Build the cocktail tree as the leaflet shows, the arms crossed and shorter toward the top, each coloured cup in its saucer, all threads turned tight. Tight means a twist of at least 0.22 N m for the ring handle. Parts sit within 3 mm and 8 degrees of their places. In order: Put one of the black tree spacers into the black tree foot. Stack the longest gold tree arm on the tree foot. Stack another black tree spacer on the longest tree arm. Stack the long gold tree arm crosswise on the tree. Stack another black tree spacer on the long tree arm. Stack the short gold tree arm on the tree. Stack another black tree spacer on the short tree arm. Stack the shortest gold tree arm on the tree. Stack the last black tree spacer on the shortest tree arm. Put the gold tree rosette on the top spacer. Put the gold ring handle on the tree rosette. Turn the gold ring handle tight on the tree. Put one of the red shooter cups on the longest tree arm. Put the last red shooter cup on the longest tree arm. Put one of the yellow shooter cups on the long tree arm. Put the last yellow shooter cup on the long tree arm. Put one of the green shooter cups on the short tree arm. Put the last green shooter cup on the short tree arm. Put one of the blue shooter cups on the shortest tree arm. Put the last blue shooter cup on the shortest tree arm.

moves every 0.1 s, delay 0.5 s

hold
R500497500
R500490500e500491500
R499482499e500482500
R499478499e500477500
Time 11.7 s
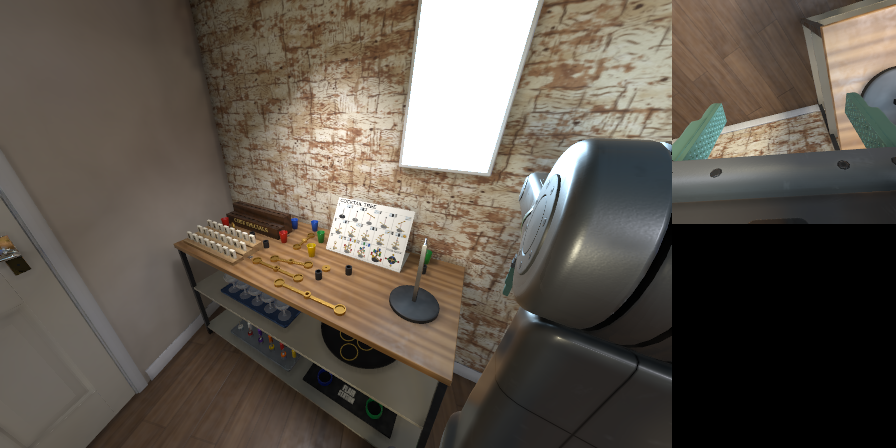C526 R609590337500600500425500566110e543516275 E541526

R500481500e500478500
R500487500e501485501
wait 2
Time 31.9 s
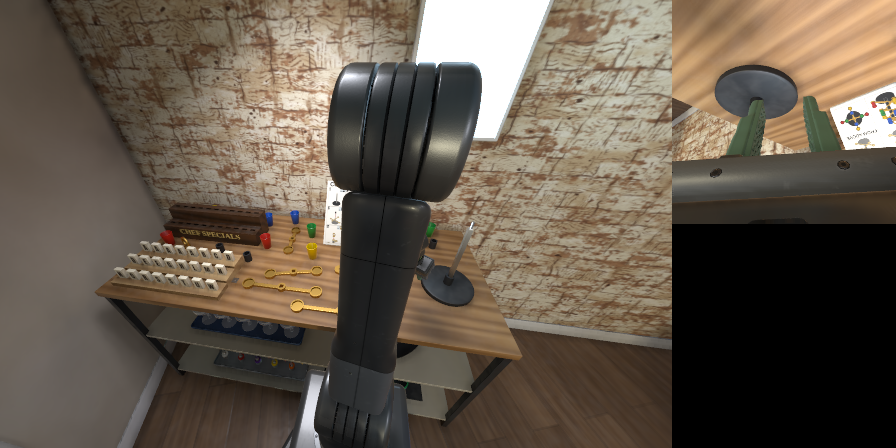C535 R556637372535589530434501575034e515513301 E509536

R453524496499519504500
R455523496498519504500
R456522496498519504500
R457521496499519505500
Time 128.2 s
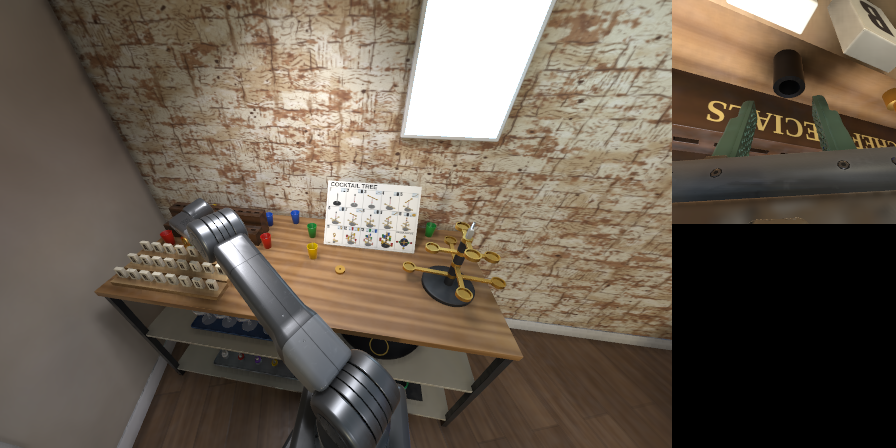C535 R371662445485590540407500464050e435584352 E509536

hold
R502498499
R503498499
hold
hold
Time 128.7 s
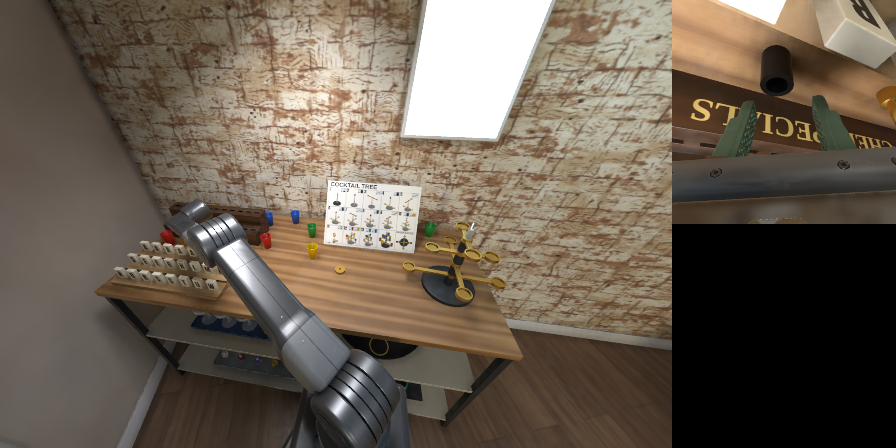C535 R369662445484590541407500464050e435585352 E509536

hold
R501503498500499500493
R502509498
R503516499500500500500
R503519499
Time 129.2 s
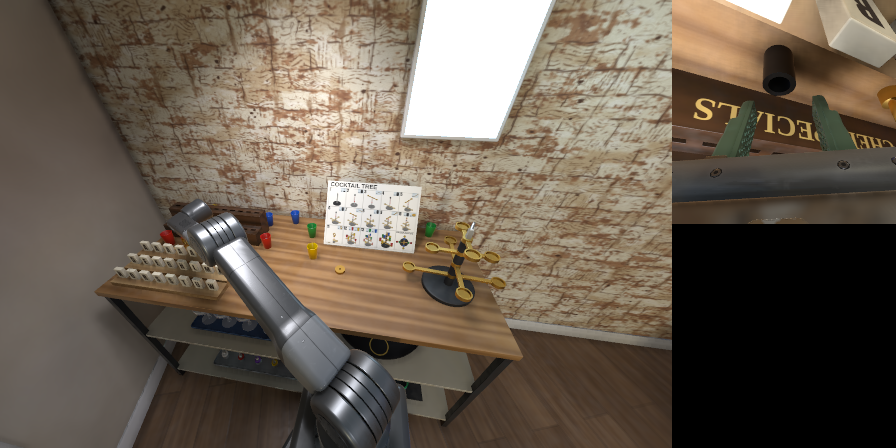C535 R370662446484590541407500464050e435584352 E509536

R502517498
R502512498
R502506498
R501501499
hold
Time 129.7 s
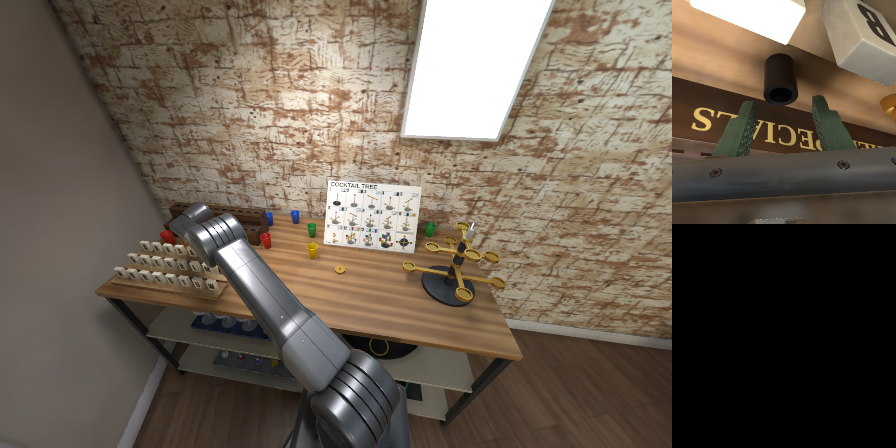C535 R370667445484590540407500463043e435586353 E509536

R500498499500500500483
hold
hold
R501499499
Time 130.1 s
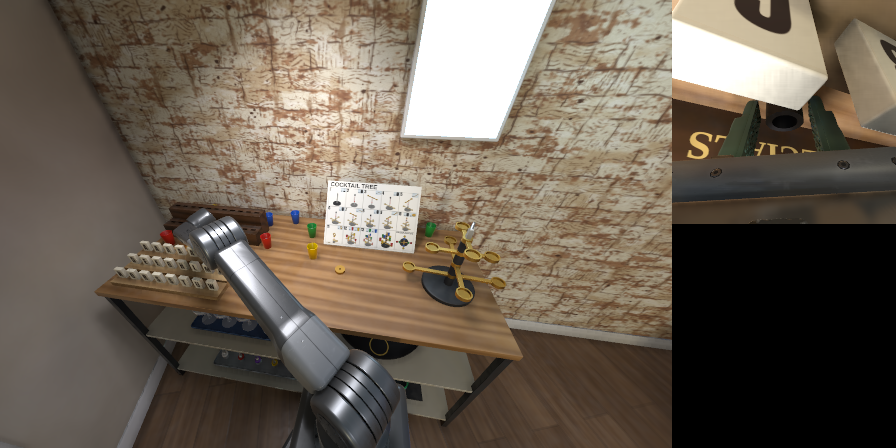C535 R371672445484590541407500463043e435587353 E509536

hold
hold
hold
hold
R502493499
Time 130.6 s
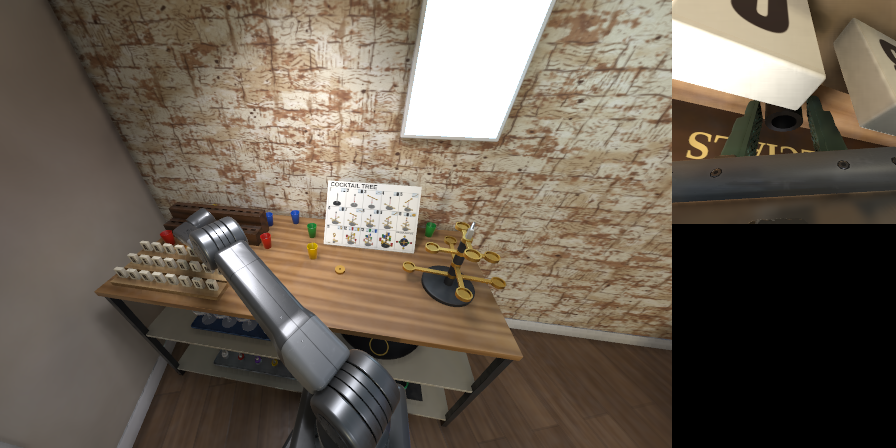C535 R371672445484590540407500463031e434588353 E509536

R504486498
R511477496
R521472494
R533469491499499500500
R543471488
R549474488499499499500
R550477487
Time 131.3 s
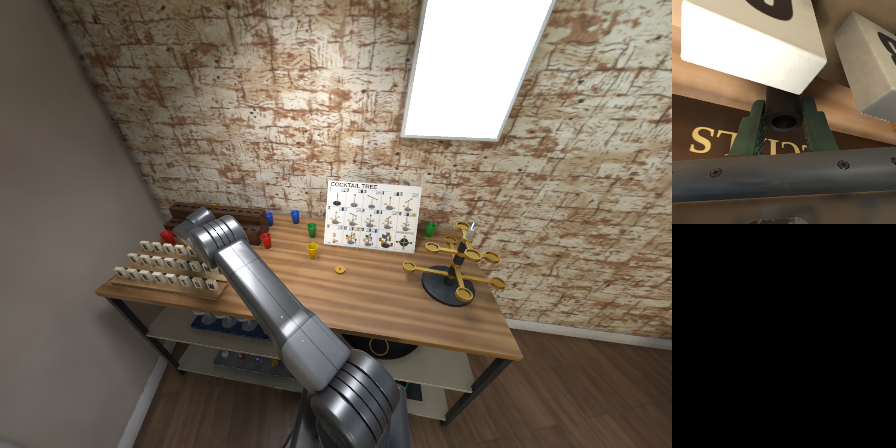C535 R372669445484590540407500463031e436583352 E509536

R551479488
R552480488500501500500
R553481489
R552481488
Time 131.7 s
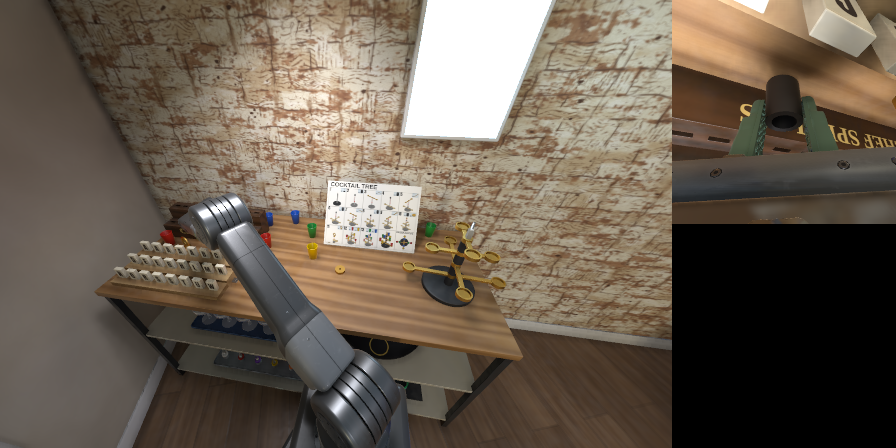C535 R387657441483590540407500462031e447562349 E509536

R552482488
R552482489
R552482489500501500500
R552482489
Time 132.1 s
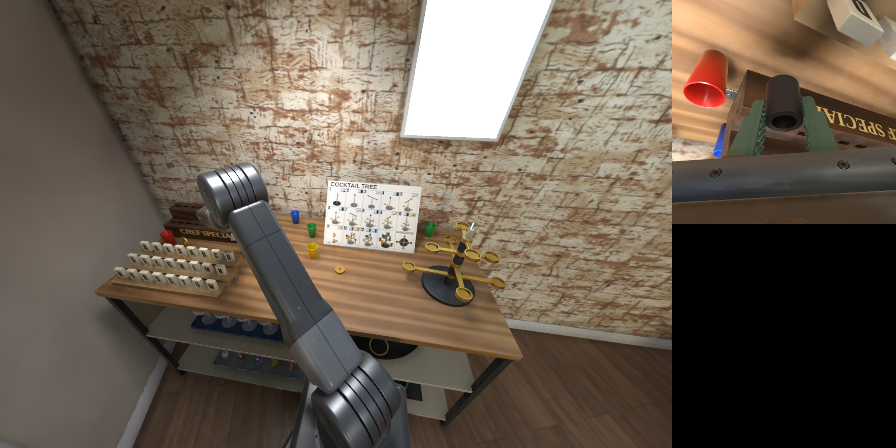C535 R411647436484590540407500462031e460546344 E509536

R552483489
R553483488
R553483488
R553483489
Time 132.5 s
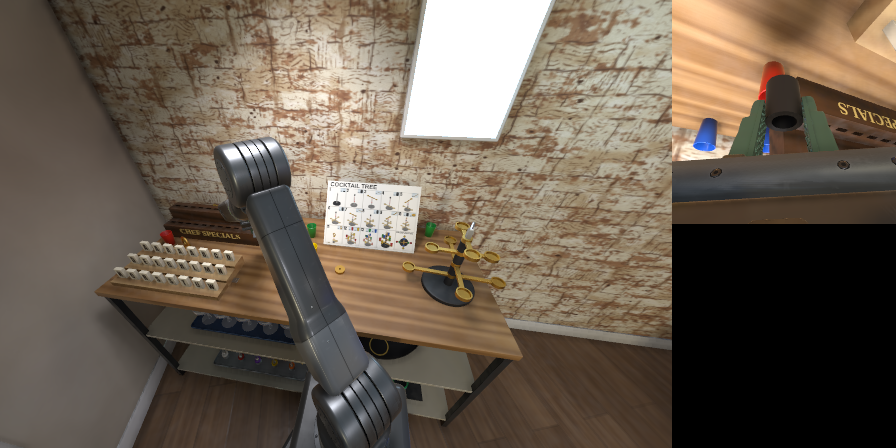C535 R433640431484590540407500463031e474534339 E509536

R552483489
R552483489
R553484488
R553484489
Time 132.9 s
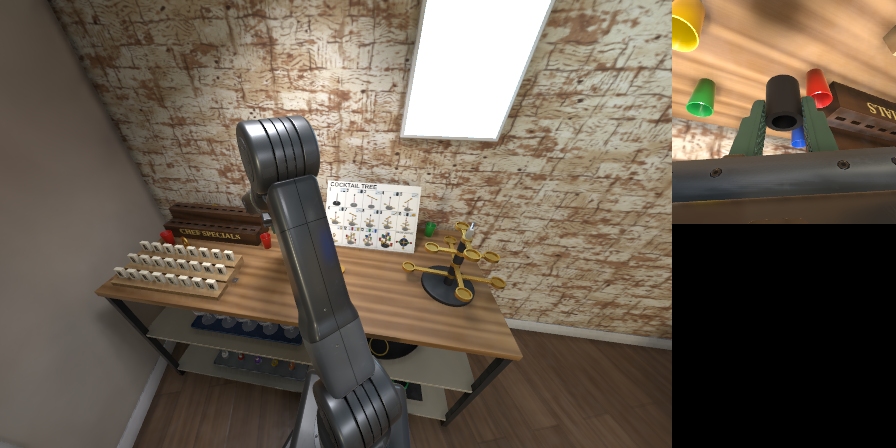C535 R453633427484590540407499463031e487525331 E509536

R553484489
R552484489
R552485488
R552485489
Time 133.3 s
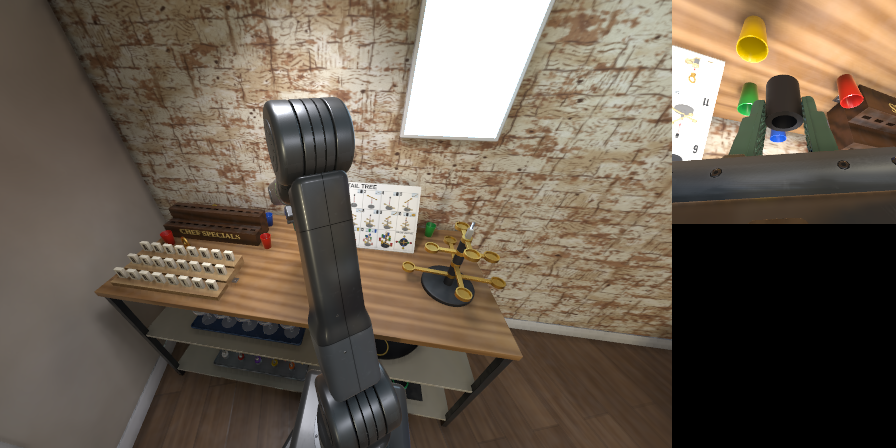C535 R478626422484590540407500463031e498520324 E509536

R553485489
R553485489
R553485489
R552486489
